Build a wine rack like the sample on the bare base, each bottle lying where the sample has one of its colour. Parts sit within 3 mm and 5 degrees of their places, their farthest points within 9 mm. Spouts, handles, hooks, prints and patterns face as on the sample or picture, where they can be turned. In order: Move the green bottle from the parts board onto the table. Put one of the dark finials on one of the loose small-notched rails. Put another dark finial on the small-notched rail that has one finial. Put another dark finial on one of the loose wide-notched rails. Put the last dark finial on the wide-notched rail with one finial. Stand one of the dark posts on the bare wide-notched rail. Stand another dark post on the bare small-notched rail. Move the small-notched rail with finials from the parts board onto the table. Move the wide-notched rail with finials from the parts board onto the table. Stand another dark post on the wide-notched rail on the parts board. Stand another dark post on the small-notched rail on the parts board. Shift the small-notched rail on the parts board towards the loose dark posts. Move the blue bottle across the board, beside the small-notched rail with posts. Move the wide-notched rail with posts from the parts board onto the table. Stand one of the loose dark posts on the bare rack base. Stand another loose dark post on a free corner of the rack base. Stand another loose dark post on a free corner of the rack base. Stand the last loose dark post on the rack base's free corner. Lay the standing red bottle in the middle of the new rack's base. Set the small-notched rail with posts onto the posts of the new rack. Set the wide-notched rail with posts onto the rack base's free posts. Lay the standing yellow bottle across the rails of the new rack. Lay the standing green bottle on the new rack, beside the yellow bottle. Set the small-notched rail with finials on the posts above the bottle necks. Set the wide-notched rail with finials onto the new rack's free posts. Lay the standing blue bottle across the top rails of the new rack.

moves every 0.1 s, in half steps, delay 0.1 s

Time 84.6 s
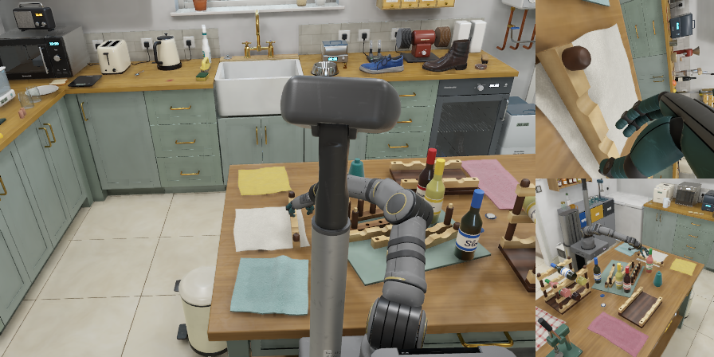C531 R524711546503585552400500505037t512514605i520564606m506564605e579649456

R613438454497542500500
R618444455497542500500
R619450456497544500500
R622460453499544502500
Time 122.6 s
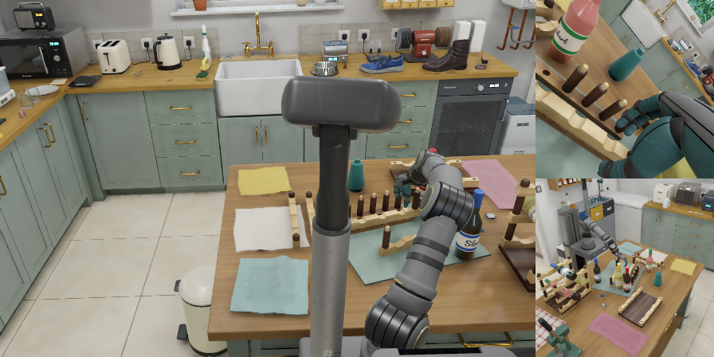C531 R603693536500600502489498599042t512512604i520567606m506566606e592631435

R581424440498526499500
R581424440500526500500
R581424440500526500500
R581424440499526502500
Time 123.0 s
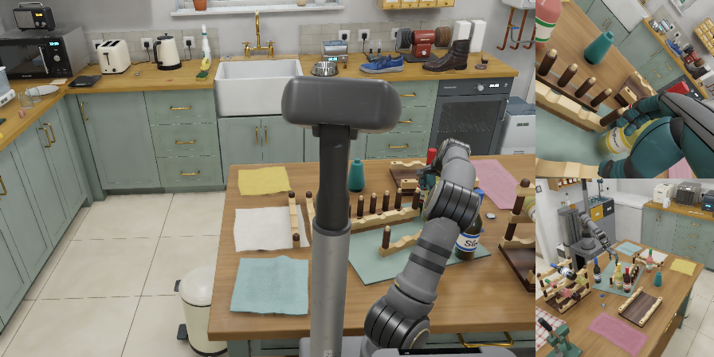C531 R618680526501600501505499600042t512512604i520567606m506566606e590625427

R581424440497526500500
R582424439497526500500
R581426440498526499500
R576432444500526500500
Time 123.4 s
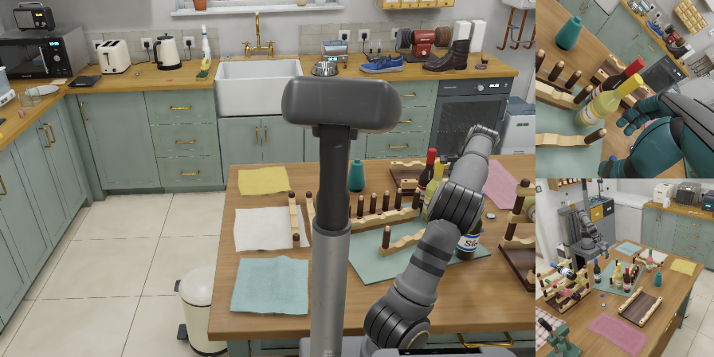C531 R632666516500600500521500598042t512512604i520567606m506566606e590623422

R556468457500520500500
R536504474
R515520489
R507514498498502499500
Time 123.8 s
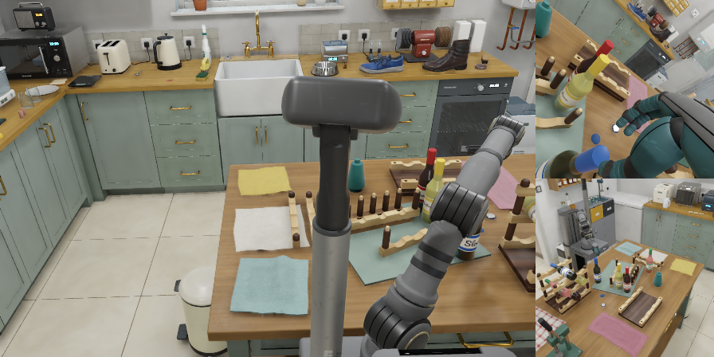C531 R644660507500600500533500594042t512512604i520567606m506566606e590623420

hold
hold
hold
hold
